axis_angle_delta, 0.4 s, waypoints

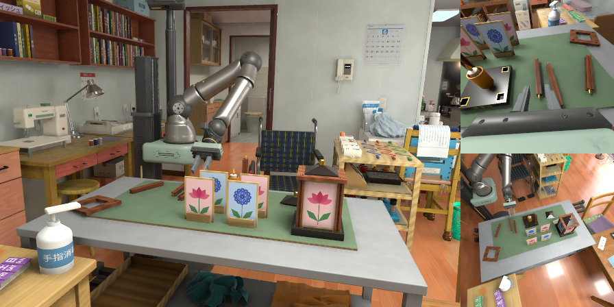R 258 -369 73, -5 -82 -57, -100 6 0, 30. Base. Camera 660 -1552 395, -23 95 -20, 97 24 2

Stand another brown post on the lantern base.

position: -0.4 -3.6 -3.4
base: 0.0 0.0 0.0
